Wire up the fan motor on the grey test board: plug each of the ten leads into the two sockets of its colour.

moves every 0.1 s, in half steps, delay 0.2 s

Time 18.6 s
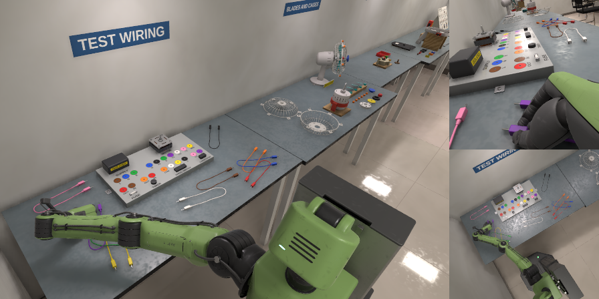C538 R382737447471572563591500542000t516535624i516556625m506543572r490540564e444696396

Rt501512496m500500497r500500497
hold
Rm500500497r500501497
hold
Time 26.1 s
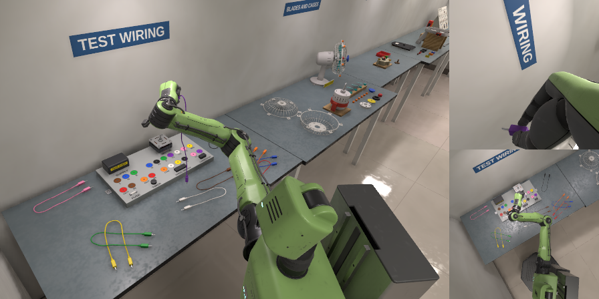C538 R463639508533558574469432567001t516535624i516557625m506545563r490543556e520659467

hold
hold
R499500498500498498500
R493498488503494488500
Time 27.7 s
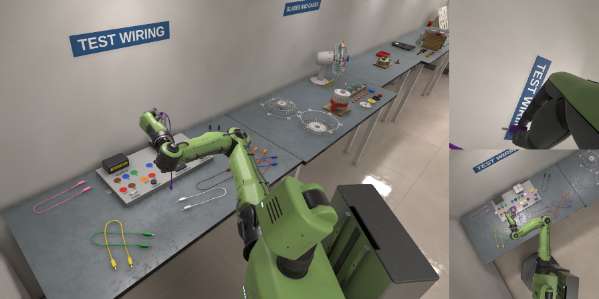C538 R452641472518505598407469518001t516535624i516556625m506545563r490543556e520659467

R487604544487518476500
R495600569485528484500
R506592582486534490500
R518582587489538493500
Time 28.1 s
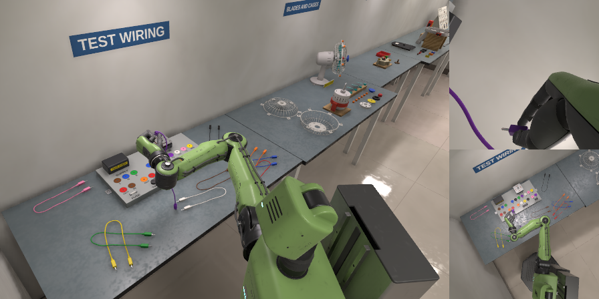C538 R449662473520503598402491520000t516536624i517556625m506545563r490543556e518665467

R527576591491540496500
R537568592494542499500t503527488
R547564592494544500500
R556558590495546505500
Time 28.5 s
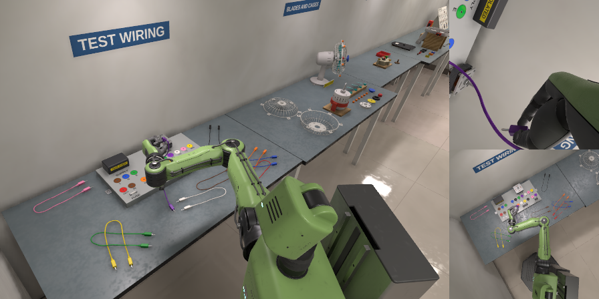C538 R453681492547508588412500547000t515536624i517556625m506545563r490543556e518671467

R561554587493548511500
R564548582492550517500
R563546577490550524500
R554542573490546533500
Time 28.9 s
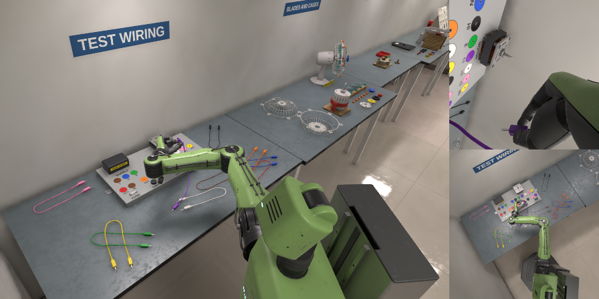C538 R467695511574514566434500575000t515536624i517557625m506545563r490543556e519678466

R543542577488542538500
R531542584489532543500
R523546590491522545500
R515548582492512541500
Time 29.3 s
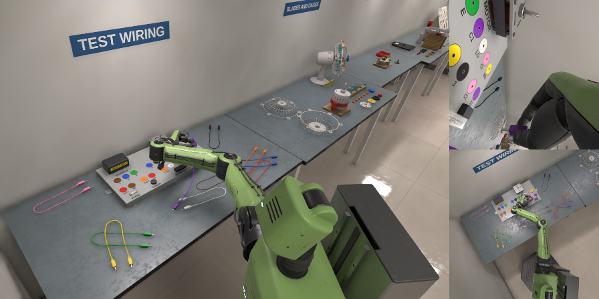C538 R480706527587537534465496594000t515536624i517557625m506545563r490543556e516685464

R507548564494504533500
R501538546497498522500
R501526531499496514500
R498512516
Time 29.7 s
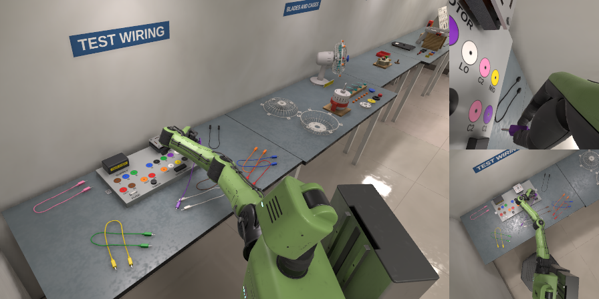C538 R484718543576562520478495597000t515536624i517557625m506545563r490543556e509687462

Rt503524490i504476489
Rt501516495i502484494
Rt501512496i502487495
hold
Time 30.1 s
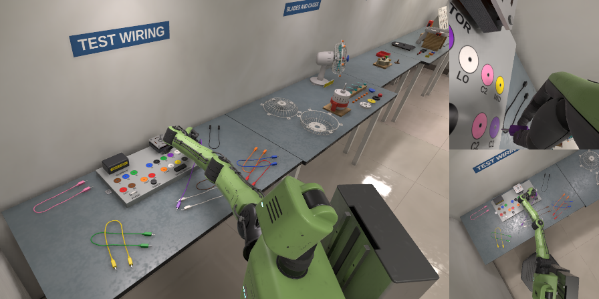C538 R484722547571567521477494597000t515536624i517557625m506545563r490543556e508687461

Ri502487495
R500498500
hold
R500498500
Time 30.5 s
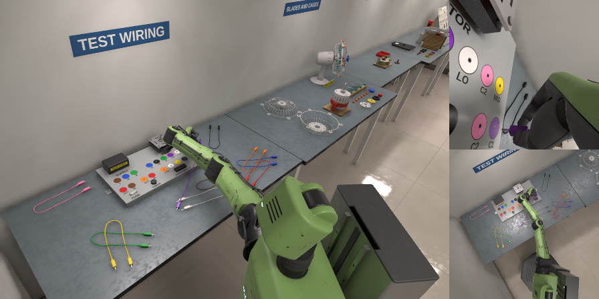C538 R484721547571567521477494597001t515535624i516557625m506545563r490543556e508687461

hold
R500498500
hold
R500502500500500502500
R500510502500498502500
R498514501
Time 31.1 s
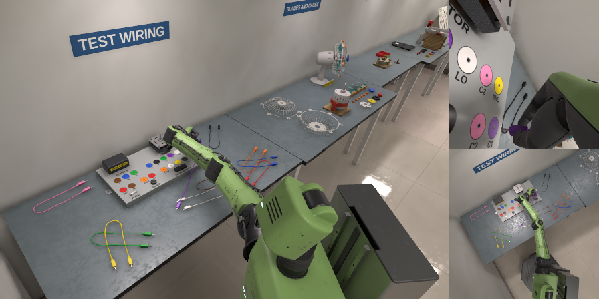C538 R484721547571567521477494597001t515535624i516557625m506545563r490543556e508687462

R500512502
R500508500
R500506498
R500506500500498500500
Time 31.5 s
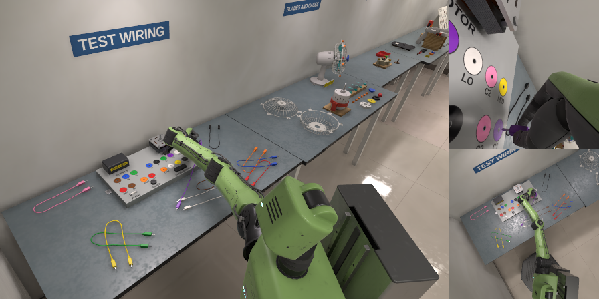C538 R484724548570568522476494597001t515535624i516557625m506545563r490543556e508687461

R500508500
R500506498
R500506498
hold
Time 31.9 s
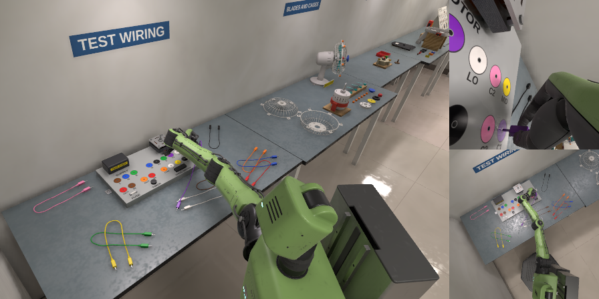C538 R484725548570568522475494597001t515535624i516557625m506545563r490543556e508688461

R500504500t501514496i502485495
Rt502517494i503483493
R500504500500500500500t503520493i504480492
Rt503522491i504477490
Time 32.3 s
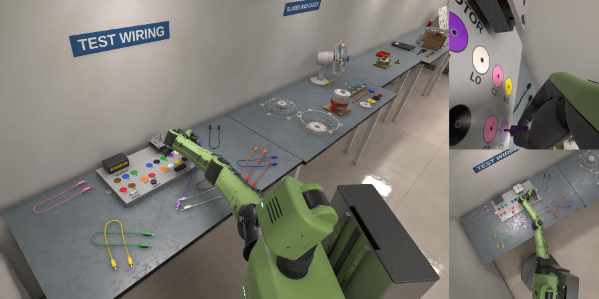C538 R484726548570568522475494597001t514535624i516557625m506545563r490543556e508688461

R500502498500500498500t504526489i503474487
R501500496502500499500t505526489i498473486
R499502496504500499500t507526489
R501506496505498497500t508523491i503476489
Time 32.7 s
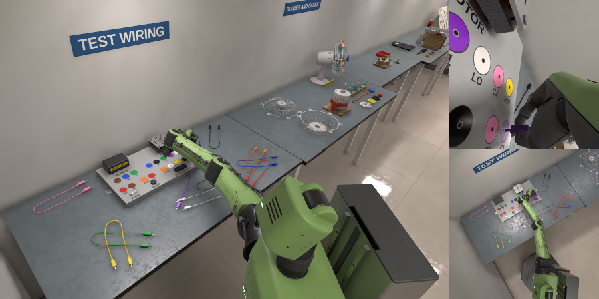C538 R483726548570567523475494597000t512537624i520557626m506545563r490543556e508689461

R501510496t507515495i501484494
R503514497t508517494i502482493
R502518499t509520492i504479491
R502516500500500500500t508523491i505476489
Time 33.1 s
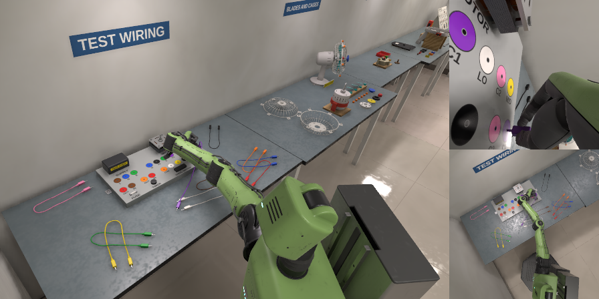C538 R483727547571566525474491596000t511536624i516557626m506545563r490543556e509690461

R504518499t508525489i505473487
R504518499498502500500t509526489i506472486
R505518497498502500500
R503518497
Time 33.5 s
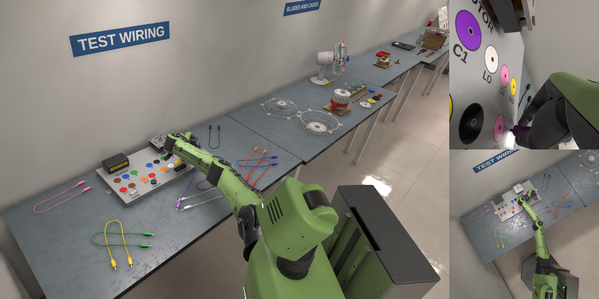C538 R483728547571565526474490596000t512537624i516557626m506545563r490543556e509691461

R500518498
R500518500498500500500
hold
hold
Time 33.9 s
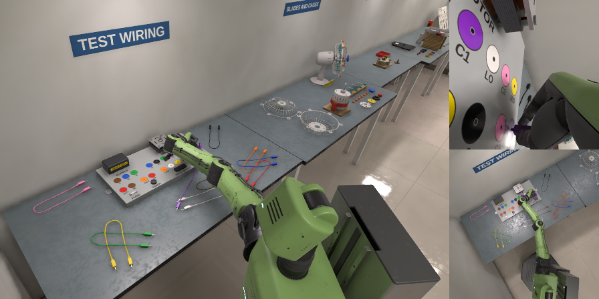C538 R483728547571566526474490596000t512538623i516558626m506545563r490543556e509691461

R502520500498498500500
Rt511524490i506472487e499506498
R502520499496502499500e499512498
R503522497
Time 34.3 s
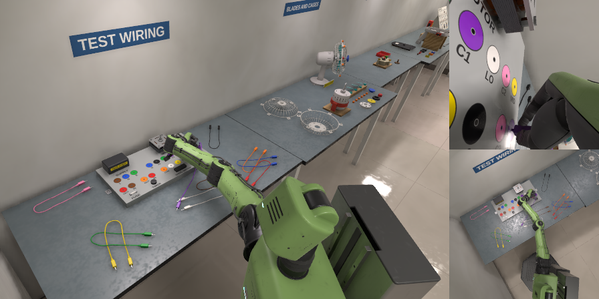C538 R483728547571565527474490596000t511538623i516558626m506545563r490543556e510690461

R504520499498504500500t507524489i506471486
R508518500
R508518502
R505518505496498499500
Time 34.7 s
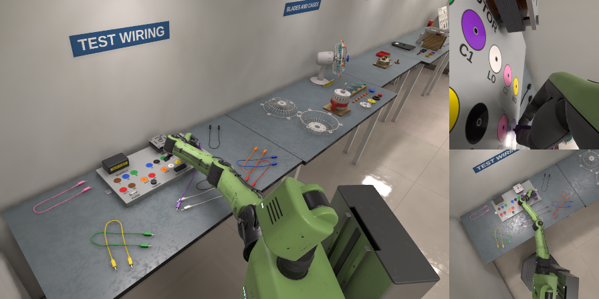C538 R483729547571566526475490596000t512539623i516559626m506545563r490543556e510691461

R503518505
R499516504498496500500
R498516501
R498516500
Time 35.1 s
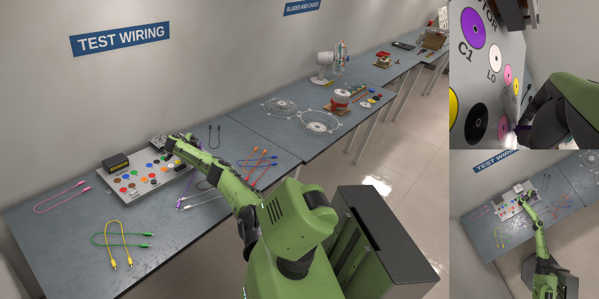C538 R484729547571566526474490596000t511539623i516558626m506546563r490543556e509691461

R498514500
hold
R500514500
hold
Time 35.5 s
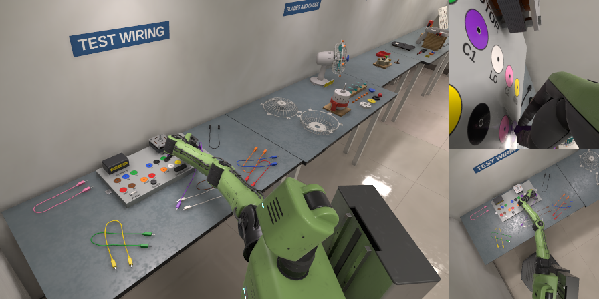C538 R483729547571565527473490596000t510538623i516558626m506545563r490543556e510691461

R500512500t507519493i504479491
R500506500t502507498i501492498
R500500502500500500500t500499500i500501500
R500498502t500498500i500502500
R500496500500500500500t501497500i500503500
R502486500498502500500t501498500i500503500
R505476503496502499500
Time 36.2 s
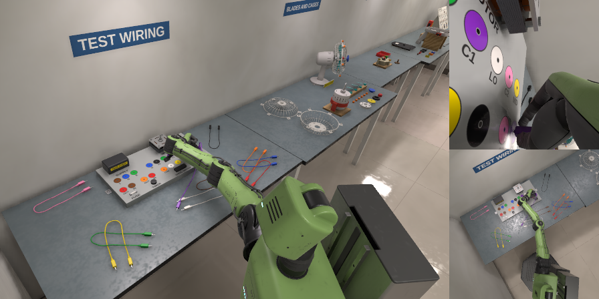C538 R483729547571565527473490596002t510535623i516560626m506546563r490543556e510691461

R507470504496504499500
R508474502496504499500
R504484501496502499500t501499500m500500502r500499502
Rt502499501m500498507r500498506
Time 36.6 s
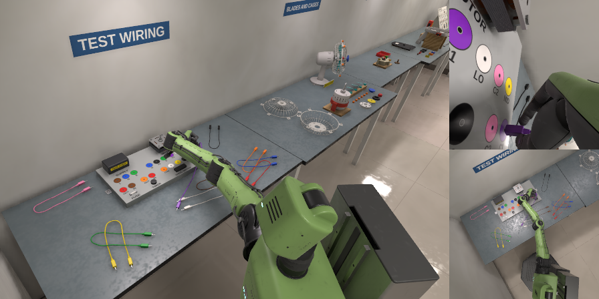C538 R484725548572565524475492596005t511533623i516562626m506545563r490543556e509689461

R500498498t503498501m500499505r500498508
Rt503499501m500499507r500498506
Rt502503500i500494499m500500506r500499505
Rt501505500i500493499
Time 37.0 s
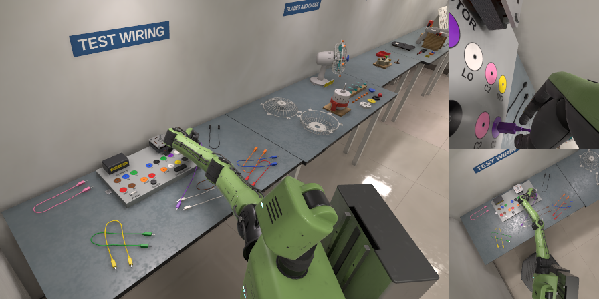C538 R484723548572565522476494597006t512532624i516563626m506544568r490541561e508688461

R502500499500502500500t501505500
Rt501504500i501495500
Rt500504500i500500501
R500500500t500504500i500501500
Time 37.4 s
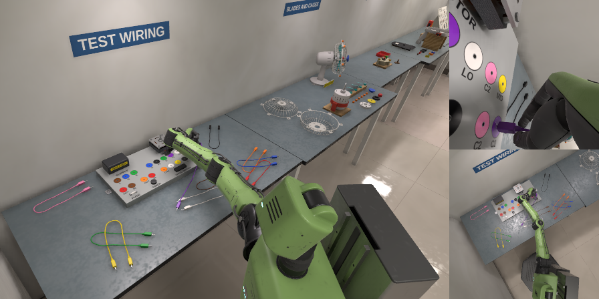C538 R485723548572565522476494597000t515536624i516557625m506544574r490540566e508688461

Rt501504499i501494498
R500502500t502511495i503484494m500500498r500501498
R500504500t502515494i503482493m500500497r500500497
R500508498i503483493m500500497
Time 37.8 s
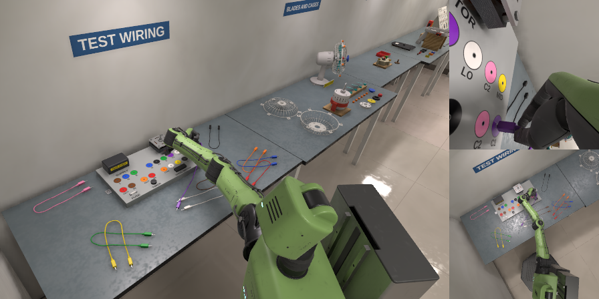C538 R485723547572565522476494597000t515539625i516557626m506544574r490540566e508688461

R500512498t502518493i503481492m500500497r500500497
R500516498t503520492i504478491m500500497r500500497
R500520498t503523491i504476489m500500497
R500522500t504525489i505473487m500500497r500501497
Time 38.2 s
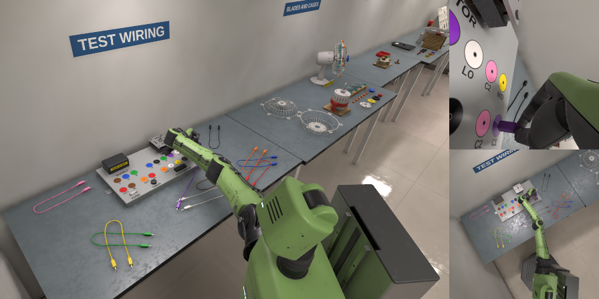C538 R485723547572565522476493597000t515539624i517555625m506544570r490540563e509688461

R500522500i506472486m500500497
R500520498t505524489i506471486m500500497r500501497
R503522497496502499500m500500497
R500522498
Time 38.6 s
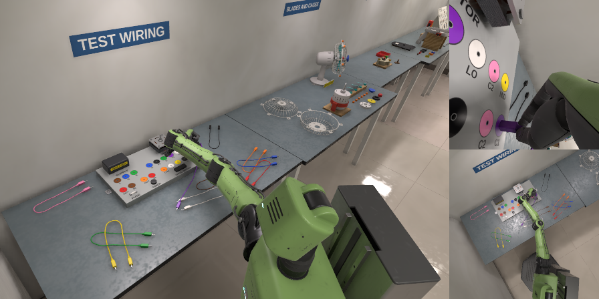C538 R485724547572565523476493597000t513541623i516556626m506544567r490541559e509688461

Rm500501498r500501499
hold
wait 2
R498522501498498500500
R496522501498496500500
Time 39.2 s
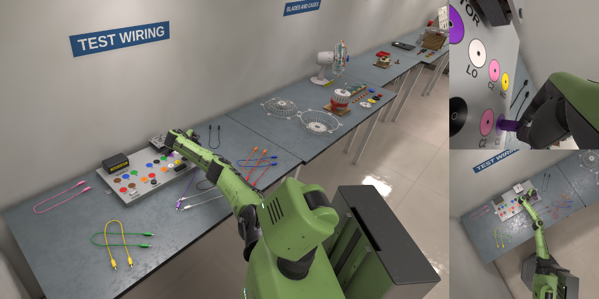C538 R485724547572566522477493597000t513543623i516557626m507545563r490542557e509688461

R494522500496496499500
R494524500
R496524499496500499500
R499526498
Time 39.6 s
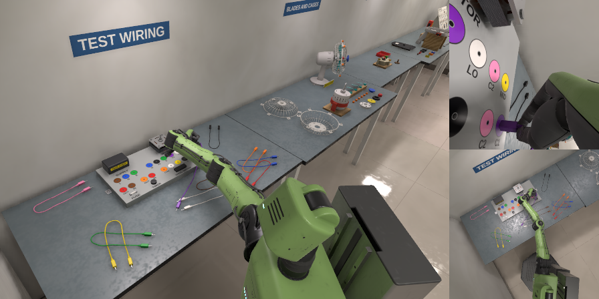C538 R485724547572565523475493597000t513542623i516556626m507545563r490542557e509689461

R498526500
R500526502
R498526501
R496526499
hold
